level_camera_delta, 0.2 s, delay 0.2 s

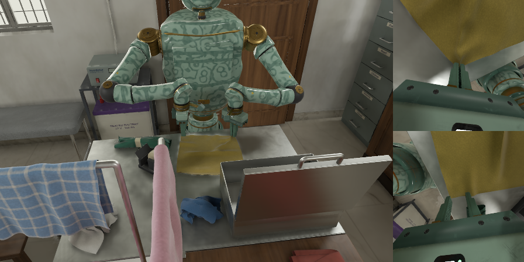R -81 719 985, -1 100 0, -1 0 -100, 33. L 148 751 997, 1 100 0, -74 1 67, 2. Base. Camera 769, -2 59 81, 100 3 0

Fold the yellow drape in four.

R495520506500496499500 L500500500500500500501 B500500500
